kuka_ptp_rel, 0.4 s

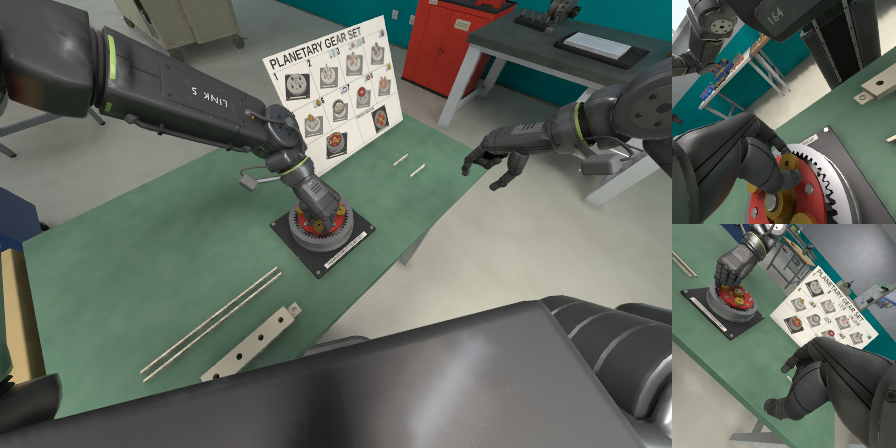R joints 125 106 -102 133 101 -74 -6, 351 -341 182, 1 0 -100, 82 58 1, 25, tips 12 13 105, 12 66 106, 5 36 62, -9 33 55, -18 33 50. L joints 123 5 -137 99 -4 50 73, 374 -38 81, -1 0 -100, 76 65 0, 12, tips 13 -19 104, 14 -51 106, 6 -38 53, -8 -36 47, -19 -35 43. Torso joints 644. Base. Head -13 57. Camera 120 -17 481, 53 -12 -84, -22 -98 0

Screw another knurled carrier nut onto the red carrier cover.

R: PTP_REL {A1 0.05, A2 0.06, A3 0.10, A4 0.18, A5 0.00, A6 -0.08, A7 0.13}
R: GRIP(25.1)
L: PTP_REL {A1 0.20, A2 0.17, A3 -0.01, A4 0.24, A5 0.01, A6 -0.02, A7 -0.03}
L: GRIP(19.7)
L: SET_thumb({thumb_x 3.2, thumb_y 17.2, thumb_z 3.3})
L: SET_index({index_x -2.0, index_y -20.2, index_z 6.2})
